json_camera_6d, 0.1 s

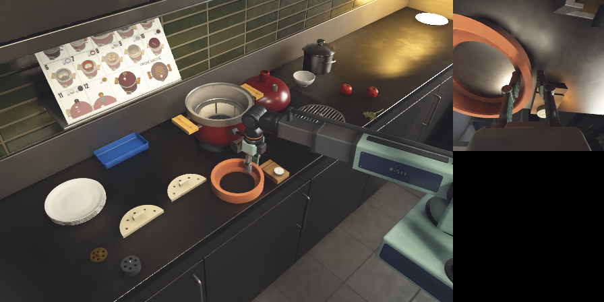R 96 57 1468, 0 76 65, 62 -51 59, 32. Base. Camera 1028, 0 -76 -65
{"arm": {"position": [0.096, 0.057, 1.468], "rotation": [-0.783, -0.408, 0.469, 0.622, -0.512, 0.593], "gripper": 0.032}, "base": [0.000, 0.000, 0.000]}

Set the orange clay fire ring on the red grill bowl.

{"arm": {"position": [0.096, 0.057, 1.469], "rotation": [-0.783, -0.409, 0.469, 0.622, -0.512, 0.593], "gripper": 0.000}, "base": [0.000, 0.000, 0.000]}
